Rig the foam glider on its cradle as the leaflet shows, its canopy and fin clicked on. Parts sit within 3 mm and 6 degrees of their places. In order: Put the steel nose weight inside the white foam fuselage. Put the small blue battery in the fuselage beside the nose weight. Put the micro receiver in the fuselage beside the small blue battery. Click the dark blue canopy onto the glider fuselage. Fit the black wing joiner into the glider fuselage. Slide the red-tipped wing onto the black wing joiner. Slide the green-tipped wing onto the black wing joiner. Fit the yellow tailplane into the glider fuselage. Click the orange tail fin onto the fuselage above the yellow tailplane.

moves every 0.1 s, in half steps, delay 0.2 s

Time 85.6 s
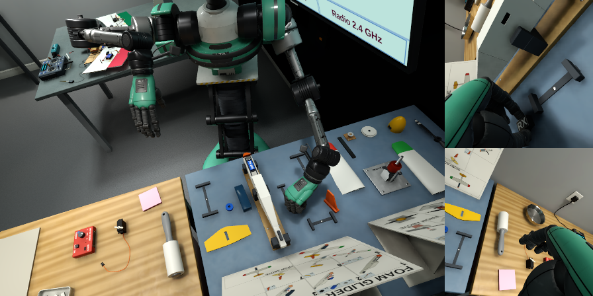C553 R432632382500600500495500400096t515488623i521606624m504606625r487607622l472604602e366595458 L536712337513594468594498533005t515467625i515438626m506457574r490460566l479461559e558672440

L503448493t501492497i501508497m500500497r500500497l501500497
L505418487500500498500t501490498m500500497r500500497l501499497e499476478
L506400478499500496500t501491498i501508498m500500497r500500497l501499497
L506384470499502496500m500500497r500500497
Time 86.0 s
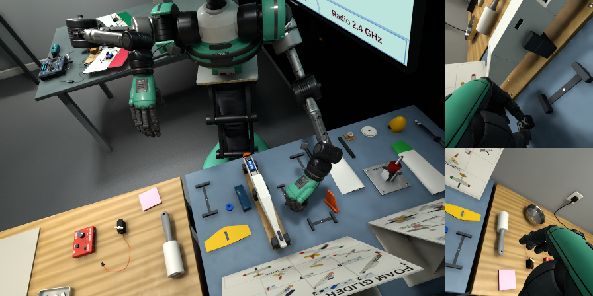C553 R432632382500600500495500400096t515488623i521606624m504606625r487607622l472604602e366595458 L537703335513594468594498533004t515467624i515439625m507457572r490460563l479461557e558669437

L509380465499502494500m500500497r500500497l500500498
L511378463499502494500m500500497r500500497l500500498
L509378463499500494500
L498378472496502493500m500500497r500499497l500499498
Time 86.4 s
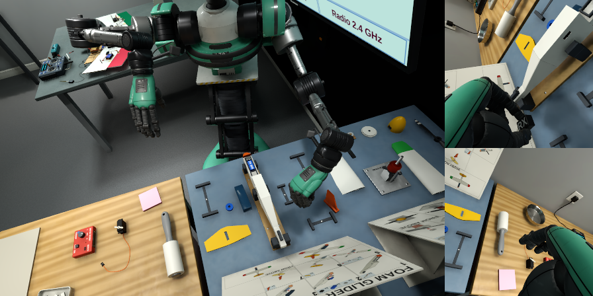C553 R432632382500600500495500400096t515488623i521606624m504606625r487607622l472604602e366595458 L539679329516593467595495532003t515466624i515439626m507456568r490460560l479460554e557657428

L485382485496502493500
L454406516496502493500m500500497
L426434548496500493500r500499499l500499499
L406470570498502492500
